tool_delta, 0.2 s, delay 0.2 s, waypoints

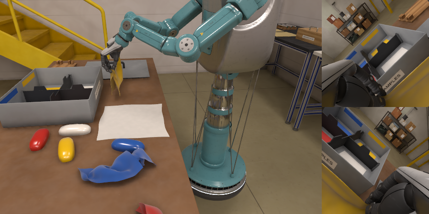R -252 355 1225, 0 100 0, -100 0 -8, 0, tips 14 39 125, 22 50 126, 4 48 126. L -237 356 1028, 0 100 0, 100 0 8, 0, tips 15 -40 125, 24 -50 125, 4 -49 125. Base. Camera 510, 0 48 88, 100 0 0

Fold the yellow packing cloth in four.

R500496520500500501500t503521491i498488494m502493496 L500507520499500502500t502480492i496512495m501505498 B500500500
